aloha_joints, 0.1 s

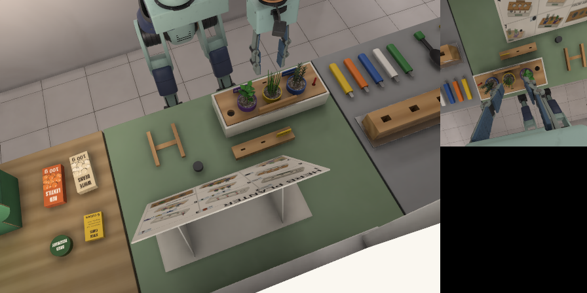R joints 43 44 91 101 130 -79 57, 488 127 239, 12 -1 -99, -1 -100 1, 53. Torso joints 354. Base. Camera 950 -140 891, -40 10 -91, 35 94 -5
[0.751, 0.764, 1.580, 1.764, 2.268, -1.379, 0.986, 0.38, 0.354, 0.000, 0.000, 0.000]

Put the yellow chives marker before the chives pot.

[0.603, 0.835, 1.455, 1.628, 2.199, -1.381, 0.955, 0.38, 0.354, 0.000, 0.000, 0.000]
